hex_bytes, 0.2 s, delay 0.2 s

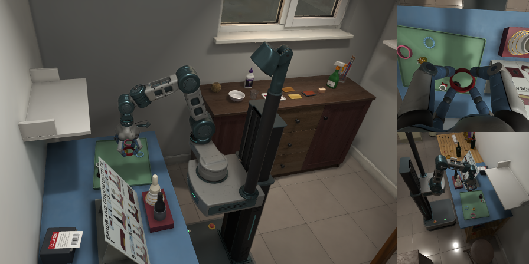R -252 1032 1198, -1 100 1, -42 0 -91, 52, tips 0 -36 157, 35 0 157, 0 34 157, -36 0 157. Base. Camera 1211, 5 60 80, 100 -8 0

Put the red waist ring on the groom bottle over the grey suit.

9F09587878117F2774C4C800800800800800800800800800800800800800800800
